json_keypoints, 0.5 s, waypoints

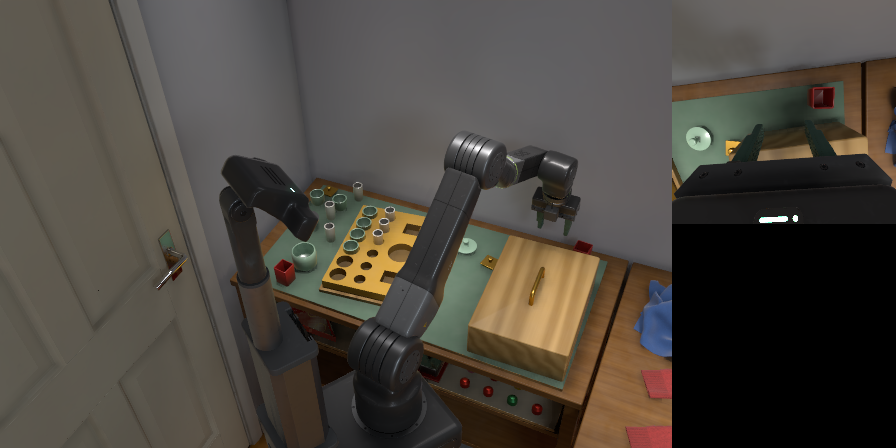R 714 211 143, 15 10 -98, 51 -86 0, 58. Base. Camera -374 -778 1445, 31 68 -66, 87 -49 -9
{"arm": {"points": [695.2, 199.2, 261.4, 694.1, 244.4, 143.6, 733.5, 177.1, 143.2]}, "base": [0.0, 0.0, 0.000]}

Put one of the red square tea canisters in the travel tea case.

{"arm": {"points": [762.3, 152.8, 224.7, 764.0, 197.0, 106.5, 799.6, 127.6, 106.8]}, "base": [0.2, 0.0, 0.000]}
